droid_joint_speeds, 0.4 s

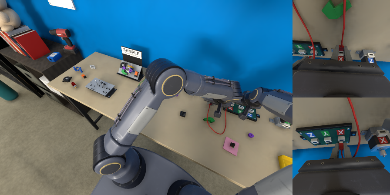R joints -18 29 -25 95 -12 22 4, 607 -250 940, 57 0 -82, 1 100 0, 15. L joints -41 55 2 72 -43 53 63, 549 -130 923, 43 0 -90, 1 100 1, 15. Torso joints 452. Base. Camera 40 33 1459, 55 28 -79, 46 -89 0

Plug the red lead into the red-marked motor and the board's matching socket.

[-0.02, 0.03, -0.02, 0.01, 0.00, -0.03, 0.04, 1.00, 0.03, 0.02, 0.01, -0.05, 0.02, 0.01, -0.03, 1.00, 0.000, 0.000, 0.000, 0.000]
